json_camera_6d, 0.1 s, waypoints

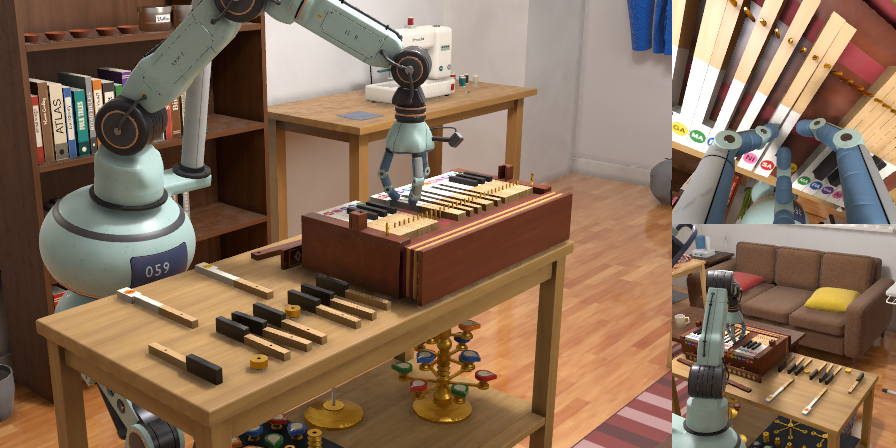R 143 -58 1777, 0 95 31, -69 23 -69, 27, tips 0 -15 147, 21 13 147, -21 12 147. Base. Camera 602, -1 -95 -30
{"arm": {"position": [0.143, -0.058, 1.777], "rotation": [0.725, 0.214, -0.655, -0.689, 0.226, -0.689], "gripper": 0.027, "thumb": [0.000, -0.015, 0.147], "index": [0.021, 0.013, 0.147], "middle": [-0.021, 0.012, 0.147]}, "base": [0.000, 0.000, 0.000]}

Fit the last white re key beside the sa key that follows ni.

{"arm": {"position": [0.143, -0.069, 1.774], "rotation": [0.725, 0.214, -0.655, -0.689, 0.226, -0.689], "gripper": 0.028, "thumb": [0.000, -0.022, 0.147], "index": [0.019, 0.011, 0.147], "middle": [-0.020, 0.011, 0.147]}, "base": [0.000, 0.000, 0.000]}
